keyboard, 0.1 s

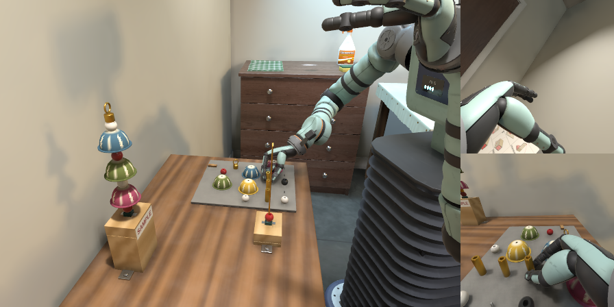R 106 459 754, -30 67 -68, -91 0 40, 0, tips 12 30 105, 13 49 106, 5 37 58. L 98 8 306, -98 -1 20, 19 34 92, 81, tips 13 10 103, 18 -89 104, 3 -90 105. Base. Camera 483, -1 45 89, 100 1 0

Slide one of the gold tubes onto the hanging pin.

R> a1 x1
